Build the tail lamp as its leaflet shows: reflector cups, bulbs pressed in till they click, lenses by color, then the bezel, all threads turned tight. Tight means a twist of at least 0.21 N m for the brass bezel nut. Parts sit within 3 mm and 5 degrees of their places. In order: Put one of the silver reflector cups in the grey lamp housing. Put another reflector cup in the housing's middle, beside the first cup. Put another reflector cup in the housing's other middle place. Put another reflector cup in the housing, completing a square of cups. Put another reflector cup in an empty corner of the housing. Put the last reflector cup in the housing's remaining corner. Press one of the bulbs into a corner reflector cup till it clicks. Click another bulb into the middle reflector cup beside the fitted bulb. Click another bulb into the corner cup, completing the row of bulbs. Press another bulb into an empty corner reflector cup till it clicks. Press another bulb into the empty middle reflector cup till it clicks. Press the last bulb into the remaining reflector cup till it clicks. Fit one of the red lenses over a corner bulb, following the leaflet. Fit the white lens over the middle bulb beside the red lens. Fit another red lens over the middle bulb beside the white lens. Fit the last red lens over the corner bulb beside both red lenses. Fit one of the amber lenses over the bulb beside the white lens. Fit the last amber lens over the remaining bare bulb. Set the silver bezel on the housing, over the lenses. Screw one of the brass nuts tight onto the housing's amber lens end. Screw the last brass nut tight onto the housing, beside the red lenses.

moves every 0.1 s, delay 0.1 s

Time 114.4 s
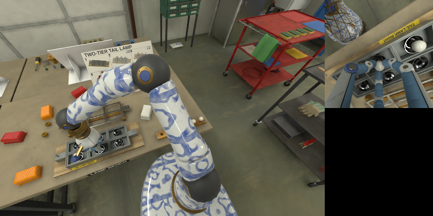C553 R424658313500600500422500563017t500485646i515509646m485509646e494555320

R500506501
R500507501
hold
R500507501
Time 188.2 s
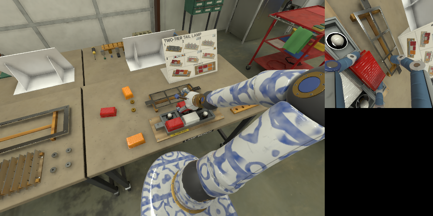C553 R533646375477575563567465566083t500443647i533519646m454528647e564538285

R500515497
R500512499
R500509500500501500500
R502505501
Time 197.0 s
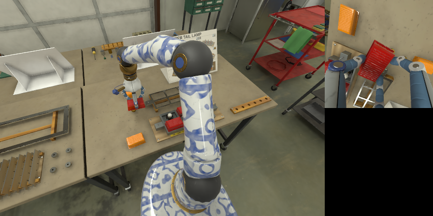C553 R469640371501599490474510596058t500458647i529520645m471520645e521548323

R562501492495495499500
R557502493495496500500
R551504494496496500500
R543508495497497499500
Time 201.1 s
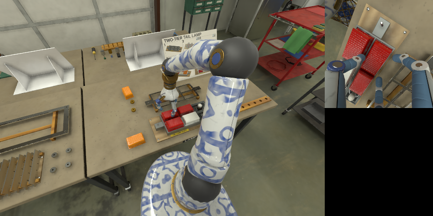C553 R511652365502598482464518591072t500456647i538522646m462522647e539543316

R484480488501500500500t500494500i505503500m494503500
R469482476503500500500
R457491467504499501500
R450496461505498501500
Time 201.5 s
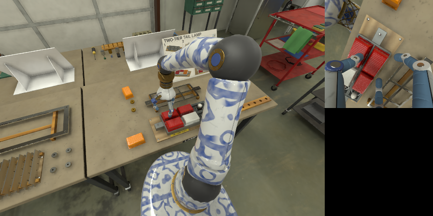C553 R504646360502599484464516592082t500451647i542524646m458525647e535539310

R449499460506498501500i501500500
R450501461506499501500
R452503463505499501500
R457507467504498502500
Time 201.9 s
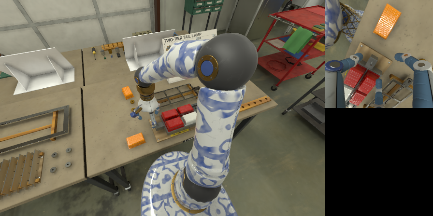C553 R483646344502600493462507592084t500450647i543525646m457525647e527535301

R464512472504498502500e488502503
R473518479503499501500
R481522486502500501500
R488521491
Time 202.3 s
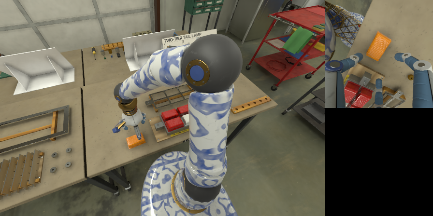C553 R468650333501600499460501591084t500450647i543525646m457525647e520535301

R493517494
R496509497
R499503499
hold
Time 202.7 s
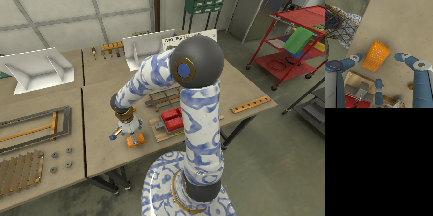C553 R464658330500600499460501592084t500450647i543525646m457525647e516538305

hold
R502511501
R504521502
R503522502
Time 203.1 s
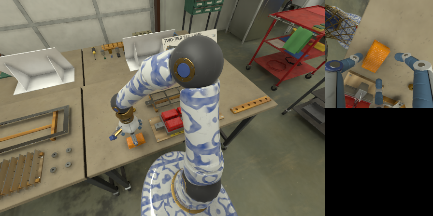C553 R464659330500600500460500592084t500450647i543525646m457525647e516538307

R501516501
R500509500
R500503500
hold
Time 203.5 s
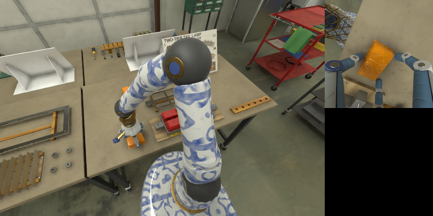C553 R465666330500600499460501592084t500450647i543525646m457525647e513541311

Rt500503500i497499500m502498500
Rt500508500i493496500m507496500
Rt500512500i490494500m510494500
Rt500512500i490494500m510494500
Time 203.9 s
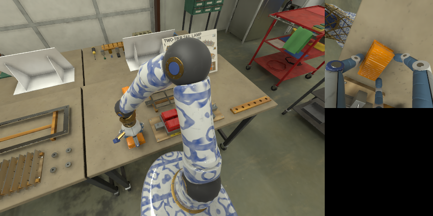C553 R465667331500600500460500591074t500455647i539523646m460523647e513541311

Rt500504500i497498500m503498500
Rt500503498i497497499m503498499
Rt500507498i494494498m506495498
Rt500508498i493494498m507494498
Rt500511498i492493498m508493498
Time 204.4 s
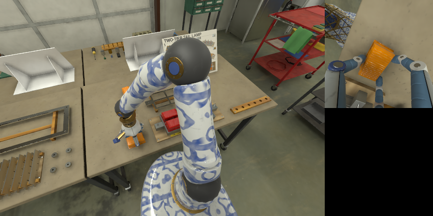C553 R465667331500600500460500591064t500458647i534520646m467521646e513541311

Rm505494499
Ri494492498
Rt500510498i497493499m502493499
hold
R500498500
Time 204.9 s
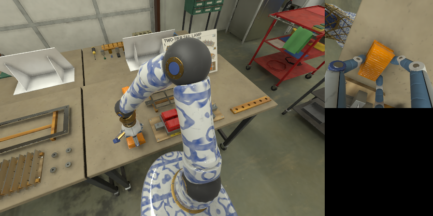C553 R465667331500600500460500591060t500458647i531520646m469520646e513541311

R500488500i498492499
R501474500
R503457501
R508447503500501500500i499492499m501493499
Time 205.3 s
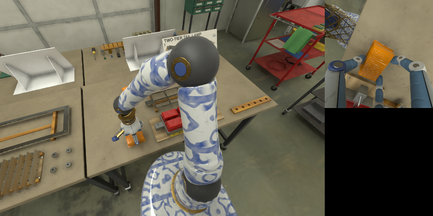C553 R465659330500600500460500592061t500458647i531519646m469519646e516539307

R526451510
R545463517
R559479523498500500500
R564492525497501500500
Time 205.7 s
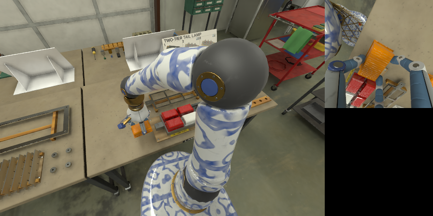C553 R478641336499600500460500592061t500458647i531519646m469519646e524531290

R567498527
R567500526498501499500
R568500526498501499500
R567500526498501499500
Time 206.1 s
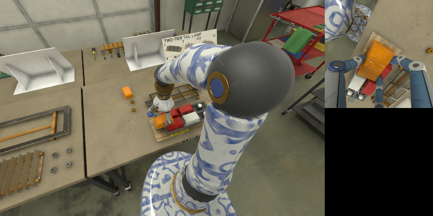C553 R506640346498600496461503592061t500458647i531519646m469519646e528530285

R567500526498501499500
R566501525e524507519
R566501525499501499500m500492499
R563501524499501499500
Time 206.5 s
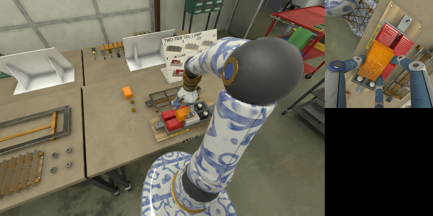C553 R533640356498600494462505592061t500458647i531519646m469519646e536532291

R557503522499501499500
R551506520
R540511515
R529516511500500499500
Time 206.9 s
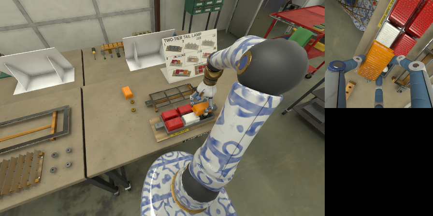C553 R555642365497600492463506593061t500458647i531519646m469519646e547536300

R519518507
R511516505
R505509502
hold
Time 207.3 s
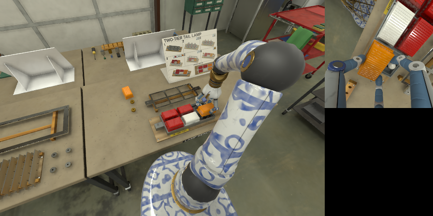C553 R563648367498600492463507593061t500458647i531519646m469519646e552540305

hold
hold
R498505498499501500500
R497510497
R498513498
